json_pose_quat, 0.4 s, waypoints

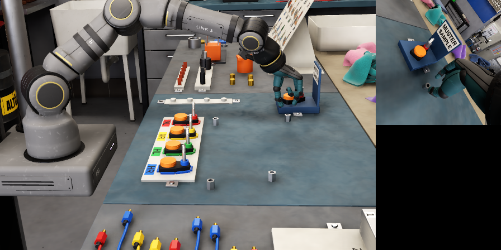R 648 122 52, 0 0 -100, 92 40 0, 15, tips 13 20 104, 13 59 105, 6 37 62. Base. Camera 504 -1091 469, -9 93 -37, 100 8 -4
{"arm": {"position": [0.648, 0.122, 0.052], "rotation": [0.000, 0.548, 0.836, 0.001], "gripper": 0.015, "thumb": [0.013, 0.020, 0.104], "index": [0.013, 0.059, 0.105], "middle": [0.006, 0.037, 0.062]}, "base": [0.000, 0.000, 0.000]}

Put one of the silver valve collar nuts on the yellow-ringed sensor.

{"arm": {"position": [0.648, 0.120, 0.018], "rotation": [0.001, 0.528, 0.849, 0.000], "middle": [0.006, 0.037, 0.063]}}
